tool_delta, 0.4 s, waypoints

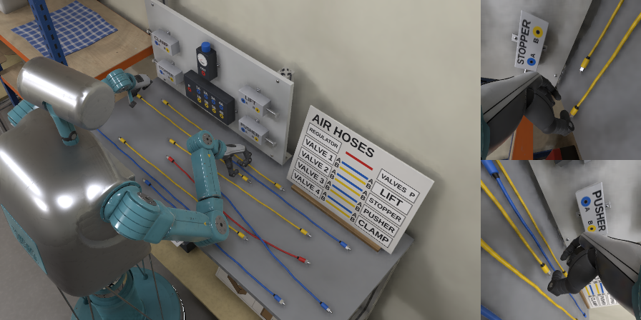R 8 1288 1020, 36 89 -29, 72 -6 69, 16, tips 17 24 106, 17 66 108, 6 44 74. L -408 1289 1426, -29 89 36, -69 6 -72, 16, tips 17 -24 106, 17 -67 108, 6 -44 74. Base. Camera 1337, 0 77 64, 100 0 0

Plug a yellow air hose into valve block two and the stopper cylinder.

R507507513499497500494t500501499i500496500m500500500 L499493518501500500493t500499500i501507499 B500500500
